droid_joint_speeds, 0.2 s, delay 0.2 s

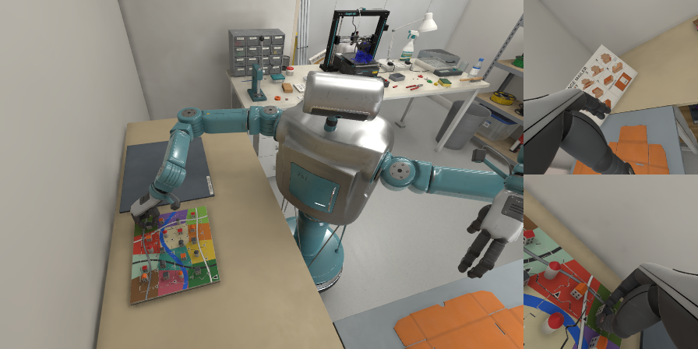R joints 101 57 -89 98 49 -80 82, 630 -375 831, 2 -1 -100, 79 -61 2, 4, tips 15 34 124, 16 60 126, 7 45 64. L joints 65 105 3 115 110 -97 26, 360 421 1127, 0 0 -100, -100 0 0, 96, tips 15 12 123, 21 -106 124, 4 -106 125. Torso joints 159. Base. Camera 863 223 1578, -62 -40 -68, -58 81 5

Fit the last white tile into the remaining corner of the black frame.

[0.02, 0.00, 0.02, 0.01, 0.02, -0.03, -0.02, 0.90, -0.001, -0.010, 0.000, -0.005, 0.018, 0.001, 0.000, 0.000, 0.000, 0.01, 0.00, -0.01, 0.00, 0.00, 0.00, 0.00, 0.00, 0.000, 0.000, 0.000, 0.000, 0.000, 0.000, 0.000, 0.000, 0.000, 0.000, 0.000, 0.000, 0.00]
